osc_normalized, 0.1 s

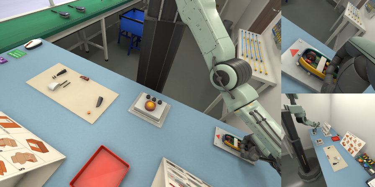R 533 385 33, -8 -1 -100, -89 44 7, 0, tips 22 46 129, 25 63 131, 8 54 78, -14 51 69. Base. Camera 746 -151 621, -64 6 -76, -4 99 11

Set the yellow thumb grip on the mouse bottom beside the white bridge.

[-0.003, -0.001, -0.010, 0.000, 0.000, 0.000, 0.99, 0.000, 0.000, 0.000, 0.000, 0.000, 0.000, 0.000, 0.000, 0.000, 0.000, 0.000, 0.000, 0.000, 0.000, 0.000]
